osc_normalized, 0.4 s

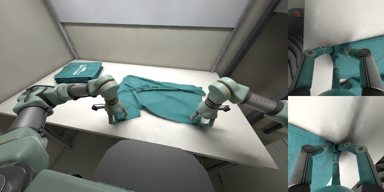R 441 -229 13, 0 0 -100, -95 31 0, 16, tips 0 -19 142, 13 7 141, -13 7 141. L 375 218 14, 0 0 -100, 65 76 0, 24, tips 0 22 144, 17 -10 143, -17 -10 143. Base. Camera 105 16 490, 70 14 -70, 19 -98 0

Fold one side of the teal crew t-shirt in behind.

[-0.001, -0.002, -0.010, 0.000, 0.000, 0.000, 1.00, 0.000, -0.026, 0.028, 0.044, 0.026, 0.053, -0.043, 0.026, 0.050, -0.003, -0.001, -0.007, 0.000, 0.000, 0.000, 1.00, 0.000, -0.007, 0.007, 0.004, -0.005, 0.016, -0.002, -0.005, 0.012, 0.000, 0.000, 0.000]
